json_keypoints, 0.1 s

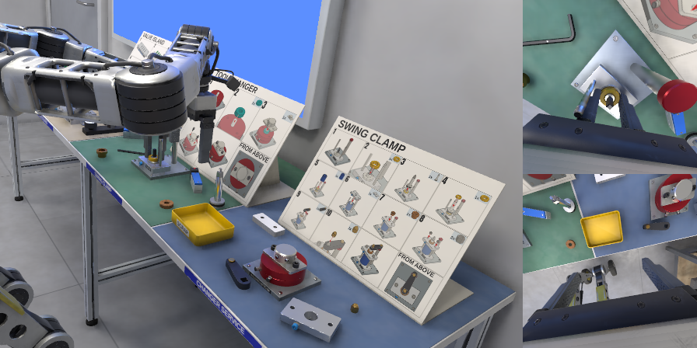R 385 -305 219, 0 0 -100, -13 -99 0, 110. L 539 40 45, 0 0 -100, 39 -92 0, 33. Base. Camera -182 -1021 567, 68 61 -40, 70 -70 12
{"right": {"points": [384.8, -304.7, 339.1, 393.5, -240.3, 219.1, 376.6, -369.2, 219.0]}, "left": {"points": [538.2, 40.5, 165.0, 548.8, 16.0, 45.0, 528.4, 64.6, 44.9]}, "base": [0.0, 0.0, 0.000]}

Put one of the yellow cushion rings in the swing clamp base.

{"right": {"points": [385.1, -304.8, 338.8, 393.8, -240.4, 218.8, 376.8, -369.3, 218.8]}, "left": {"points": [539.2, 40.5, 163.7, 551.6, 9.0, 43.7, 525.4, 71.5, 43.7]}}
